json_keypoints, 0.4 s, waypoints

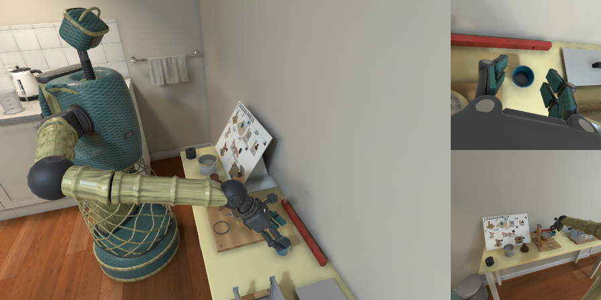R 1038 -202 82, 58 28 -76, 44 -90 0, 74. Camera 1162 -769 767, -41 74 -53, 89 45 -4
{"arm": {"points": [968.5, -236.1, 173.5, 1017.7, -160.2, 81.7, 1058.8, -244.6, 82.0]}}

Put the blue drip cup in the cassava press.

{"arm": {"points": [989.5, -225.6, 128.4, 1037.8, -149.3, 36.5, 1079.6, -233.5, 36.6]}}
